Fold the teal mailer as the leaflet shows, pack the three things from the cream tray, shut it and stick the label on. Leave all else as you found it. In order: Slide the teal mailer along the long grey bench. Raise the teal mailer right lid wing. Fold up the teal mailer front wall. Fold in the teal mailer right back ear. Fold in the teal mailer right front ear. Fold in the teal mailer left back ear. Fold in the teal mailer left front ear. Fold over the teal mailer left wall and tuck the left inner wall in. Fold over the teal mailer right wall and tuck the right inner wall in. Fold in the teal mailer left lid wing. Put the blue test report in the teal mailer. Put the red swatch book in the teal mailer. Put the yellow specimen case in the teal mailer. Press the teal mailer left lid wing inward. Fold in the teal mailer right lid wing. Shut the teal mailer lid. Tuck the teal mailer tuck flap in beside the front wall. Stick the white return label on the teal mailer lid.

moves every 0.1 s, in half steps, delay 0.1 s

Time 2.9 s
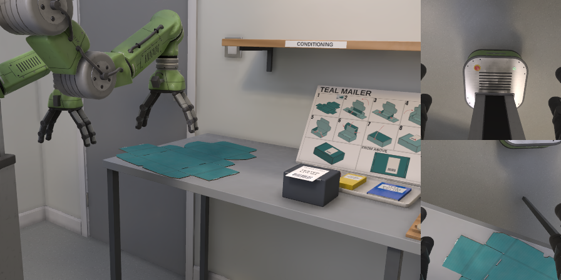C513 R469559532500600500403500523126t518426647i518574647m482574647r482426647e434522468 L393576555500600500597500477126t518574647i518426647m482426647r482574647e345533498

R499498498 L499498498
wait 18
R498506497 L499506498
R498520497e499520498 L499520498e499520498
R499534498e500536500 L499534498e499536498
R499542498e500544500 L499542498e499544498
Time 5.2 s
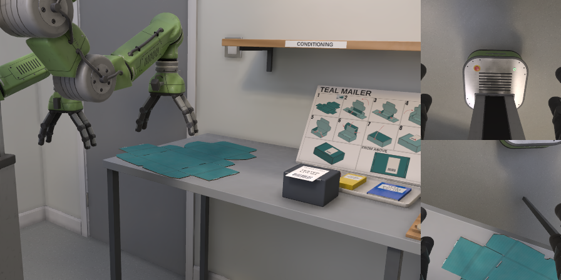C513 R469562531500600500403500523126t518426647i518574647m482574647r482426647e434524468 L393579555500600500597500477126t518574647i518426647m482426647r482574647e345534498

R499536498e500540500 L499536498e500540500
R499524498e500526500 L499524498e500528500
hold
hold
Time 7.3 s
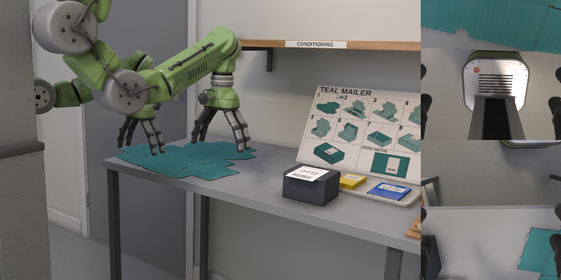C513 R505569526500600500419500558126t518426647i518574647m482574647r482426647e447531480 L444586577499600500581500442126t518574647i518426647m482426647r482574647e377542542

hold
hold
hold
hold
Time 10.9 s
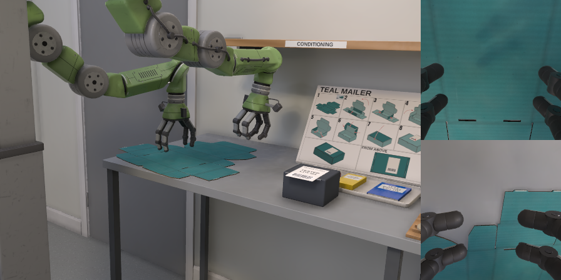C513 R530580589481598498434486426049t518468632i518532631m482532631r482468631e492509532 L469594614500600500573500569096t518556647i518444647m482444647r482556647e407534567

L503536502
R496498499 L498524499
L497522498
L493522496
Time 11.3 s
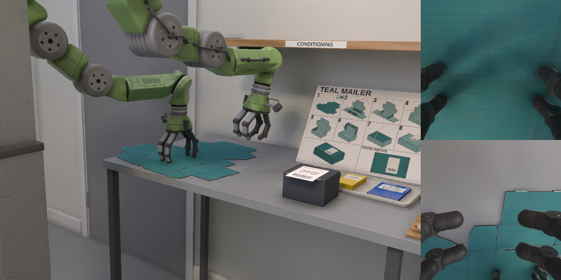C513 R530580589481598498434486426049t518468632i518532631m482532631r482468631e491509532 L471603616500600500573500569098t518556647i518443646m482443646r482555647e409533569

L492522490500498500500i500502501m500502501
L487522465500494500500
R501500503 L482522434500488500500i500502501m500502501
L477522412500484500500
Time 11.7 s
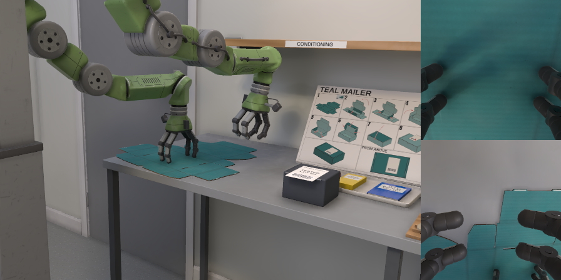C513 R530580590481598498434486426049t518468632i518532631m482532631r482468631e492508533 L470603614500600500572500570096t518556647i518444646m482444646r482557646e409533568

L474522406500484500500
R498498496500498500500 L473522407501486498500i500498501m500499501r500497501
L474522410501486498500m500497501r500496501
L476522411501484498500i500496501r500496501
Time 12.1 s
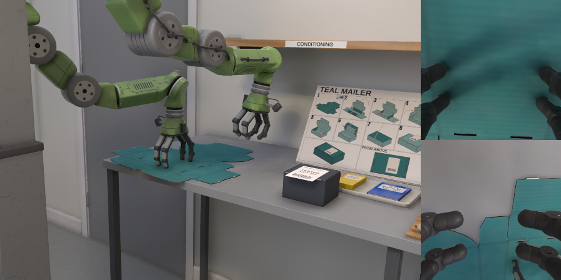C513 R530580590481598498435486426049t518468632i518532631m482532631r482468631e492508533 L468603598500600500565500576094t518557647i518447646m482447647r482559646e402541558

L477524412501484498500m500495500r500496501
R499498502 L476524411503484499500i500495500
L475522416502486501500i500494500m500495500
L480518448502496501500m500494500
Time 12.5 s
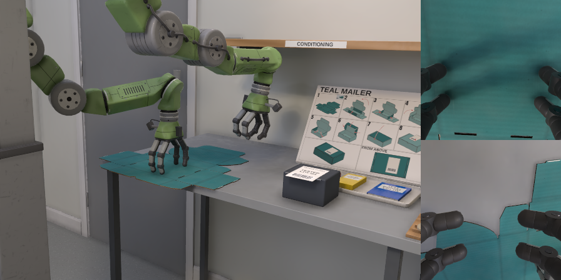C513 R530580590481598497435486425049t518468632i518532631m482532631r482468631e492508533 L465603582500600499557500582094t518557647i518447647m482447647r482557647e395545550

L487514484501504498500i500493500r500496501
L493514500501506498500m500494500r500495501
hold
Lr500497500
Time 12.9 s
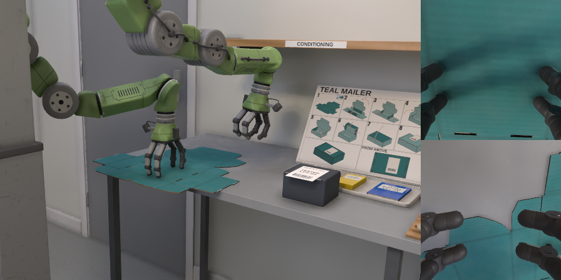C513 R530580590481598498435486425049t518468632i518532631m482532631r482468631e492508533 L464603576501600500556500583098t518556647i518442647m482443647r482556647e392546547

Lm500498499
Li500499500
hold
R496498499 L489510495507502497500i500500501m500502500
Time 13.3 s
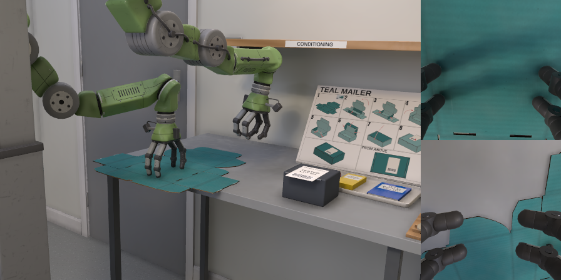C513 R530580590481598498435486425049t518468632i518532631m482532631r482468631e492508533 L464603576501600500556500583099t518556647i518442646m482441646r482555646e392546547

R493496503 L487506494517502490500i500500501
R491494506 L487502491527500482500m500503501r500498501
R490494508 L485502490531500480500i500501500
R488494507 L487502491531500480500i500502500
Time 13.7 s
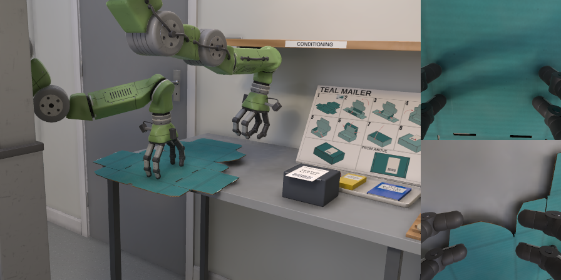C513 R529580591481598498435486425049t518468632i518532631m482532631r482468631e492508533 L463602576509599512556485582098t518556647i518442647m482443647r482556647e386548544

R491494506501498498500 L487504494531502480500m500501500
R493496507 L490504493531502480500r500498500
R493496507 L490504493528500480500
L492504494523500484500
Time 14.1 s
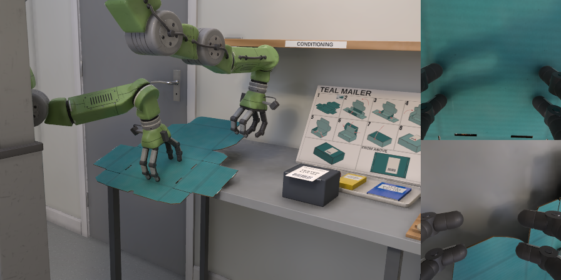C513 R528579592482598498436486425049t518468632i518532631m482532631r482468631e491507534 L462601574522592531552461576098t518557647i518443646m482443646r482556647e374551539

R496498502 Li500501500r500499500
hold
Li500502500
hold
hold
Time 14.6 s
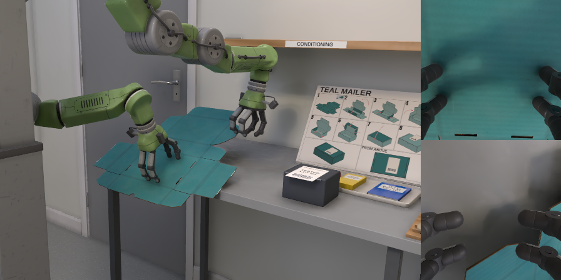C513 R527579593482598498436486425049t518468632i518532631m482532631r482468631e491507535 L462601574527589538550454573097t518556647i518443646m482444646r482556647e369552537

R476502515 Lm500501501
R452504532499502502500 Li500502501
R438506542
R443504541 L498506503500500500500r500500501
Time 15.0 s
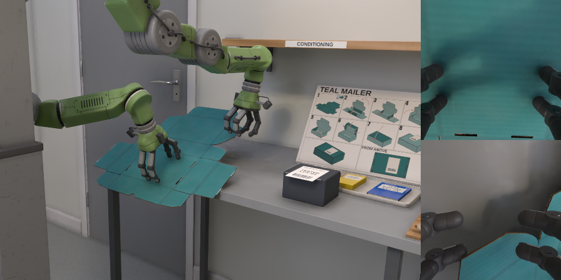C513 R522579597481598497435486425049t518468632i518532631m482532631r482468631e489507536 L462601574527589538550454573097t518556647i518444647m482444647r482556647e369552537

R458502523503502499500 L500508507492502509500
R478496500507502497500 L500510510482502517500
R490496486509502497500 L502510511474502521500
R491496484509502497500 L502512511473500523500r500501500
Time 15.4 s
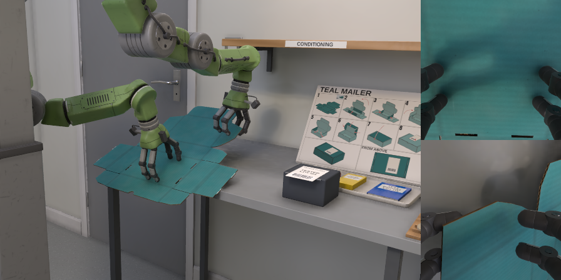C513 R514579601483598500434489426049t518468632i518532631m482532631r482467631e484510537 L462601575521593529553464577097t518556647i518444647m482444647r482556647e373551538

R490498486509504497500 L502514511473500523500m500501500
R487496487508502496500r500502500 L500514510471500521500i500501500
R486492485508502496500 L500516507471500521500m500502500r500501500
R481486478508502496500r500503499 L500516507475500519500
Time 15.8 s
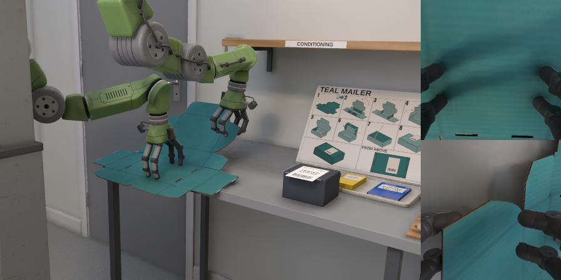C513 R513579598486599507433495426049t518468632i518532631m482532631r482466632e480517530 L463602576508599509557488581097t518556647i518444647m482444647r482556647e384549543

R467470456507504497500r500503499 L498518503484500513500m500501500
R449454432506504499500r500504498 L494520501m500501500r500501500
R434456415508504498500 L494520498
R434470415509502497500 Li500503501
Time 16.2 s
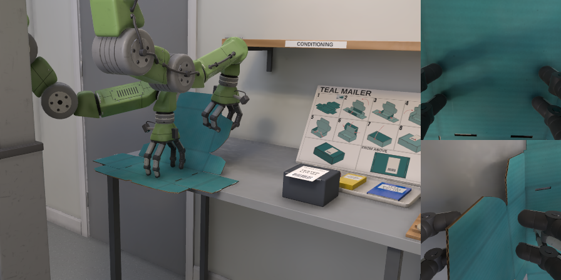C513 R505572588488598513430501428049t518468632i518532631m482532631r482467631e472524519 L463603576501600500558499582098t518556647i518442646m482443646r482555646e391546547

R465488452t500500499
R502502504496498502500 Lr500502501
R537520552491498506500r500502500 Lt500499500
R557532580488498507500
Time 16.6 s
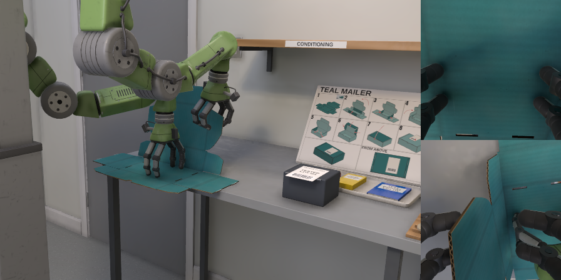C513 R500570582489598515430503428049t518467631i518532631m482532631r482468630e465527509 L463603576501600500558500582097t518557647i518444646m482444646r482556646e392546547

R563548586491496503500 Li500502502
R558558578496496499500r500501500
R546566560496496499500
R533560544494496501500r500500501 Li500504502m500502501r500504500
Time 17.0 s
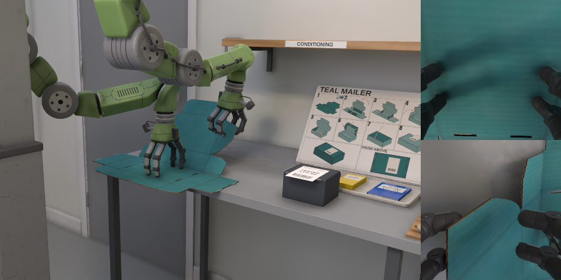C513 R512580598486599508432496427049t518467631i518532631m482532631r482469631e477520526 L463603577501600500558500582098t518556647i518442646m482443646r482554647e392546547

R518538524 L492520497i500505502m500502501r500504500
Rr500499500 Lm500502501r500504500
R502502501501500498500r500499500 Li500505501
Lr500505500
